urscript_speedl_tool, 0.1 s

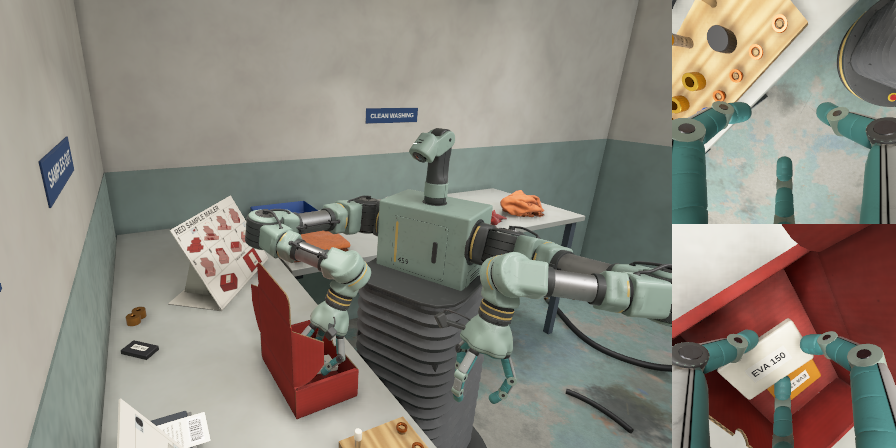R -46 625 804, -36 92 -18, -81 -21 54, 49, tips 0 -36 146, 23 13 145, -30 16 146. L 272 559 645, -20 97 -11, -20 7 98, 71, tips 0 43 146, 37 -22 146, -38 -21 146. Base. Camera 701, 0 33 94, 100 -2 0

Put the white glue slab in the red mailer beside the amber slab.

speedl(in_tool([-0.015, -0.012, 0.073, 0.00, 0.00, 0.00]), a=5) # right
rq_move(195) # right
set_thumb([0.000, 0.000, 0.000]) # right
set_index([0.000, 0.000, 0.000]) # right
set_middle([0.000, 0.000, 0.000]) # right
speedl(in_tool([0.000, 0.000, 0.000, 0.00, 0.00, 0.00]), a=5) # left
rq_move(128) # left
set_thumb([0.000, 0.000, 0.000]) # left
set_index([0.000, 0.000, 0.000]) # left
set_middle([0.000, 0.000, 0.000]) # left
set_base([0.000, 0.000, 0.00])
